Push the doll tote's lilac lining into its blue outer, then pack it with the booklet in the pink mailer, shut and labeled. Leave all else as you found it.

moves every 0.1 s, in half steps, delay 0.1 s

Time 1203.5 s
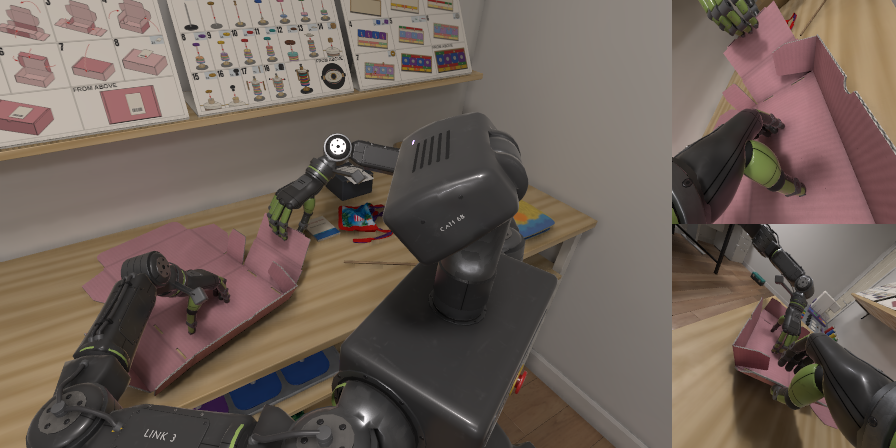C535 R477647451482597484427476436030t515524625i521569625m504569625r487570621l473572609e574618467 L434677414500600502453501412091t515506624i521401626m504400624r488400622l472400605e425628319

R505472506
R503486503500500497500 Lt503490502
R500494500
R497498500
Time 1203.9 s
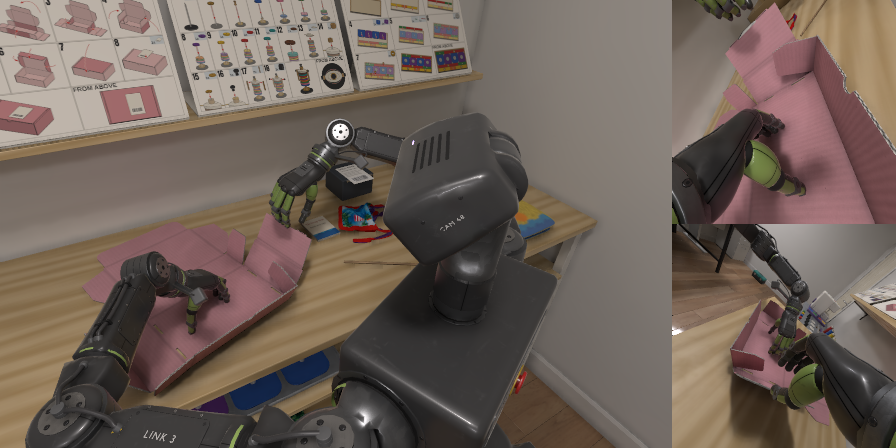C535 R479640452484598486426479436030t515524625i521569625m504569625r487570621l473572609e574614467 L434677414500600502453502412090t515506624i521401626m504400625r488400622l472400605e425628319

hold
Lm498503502
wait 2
R496502501 Lm498503501
hold
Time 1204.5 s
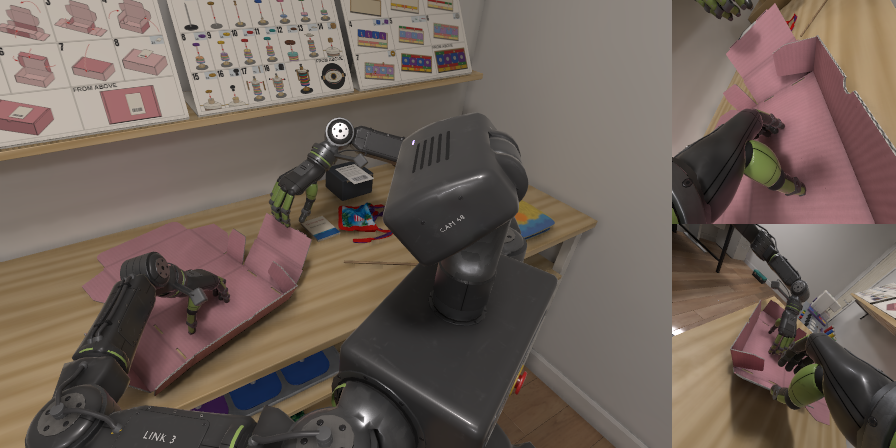C535 R479640453484598486426479436030t515524625i521569625m504569625r487570621l473572609e573614467 L434677414500600502453502412090t515506624i521401626m504401626r488400622l472400605e425628319

hold
hold
Rt500492500i500508500m500508500r500508500l500508500 L496510498497500500500
Rt500480500i500520500m500519500r500519500l500520499 L494492502497504500500
Rt500472500i500528500m500524501r501522502l499526495 L489460509497506500500
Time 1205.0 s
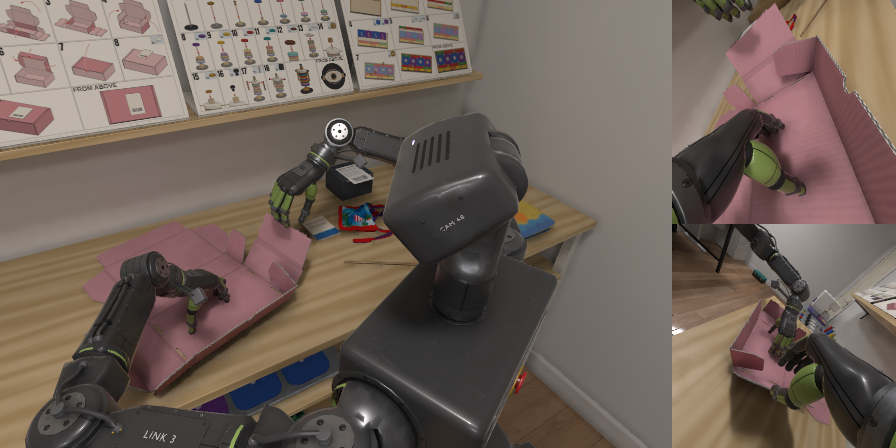C535 R478640453484598486426479436033t515523625i521571625m504571625r487572622l473574610e573614467 L433677414500600502452502412089t516504625i521401626m504400626r488400622l472400605e425628319

Ri500520500m500521500r500520500l500518495 L489426509500506500500t499498500m500501500
R502496496i500510499r500512499 L491414492503498497500t498507499m501498499e492456494
R496496493 L495420473506490498500t497509499m502498499
R480500483503500497500m500502500 L497430453507480496500
